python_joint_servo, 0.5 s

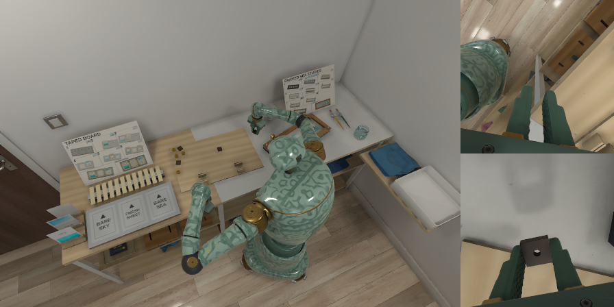R joints 72 51 -54 96 120 -128 -8, 529 -317 61, 0 2 -100, -100 -3 0, 29. L joints 81 82 -56 139 142 -126 12, 343 328 146, 0 0 -100, 100 2 0, 14. Torso joints 247. Base. Camera -114 608 1382, 40 -42 -82, -73 -68 -1
right.servo_j([1.251, 0.894, -0.942, 1.680, 2.086, -2.238, -0.147])
right.gripper.move(0.029)
left.servo_j([1.417, 1.428, -0.983, 2.420, 2.484, -2.199, 0.218])
left.gripper.move(0.014)
torso.move(0.247)
base.move(0.000, 0.000, 0.000)

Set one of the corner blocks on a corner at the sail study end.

right.servo_j([1.119, 1.215, -0.811, 1.763, 2.175, -2.118, -0.351])
right.gripper.move(0.000)
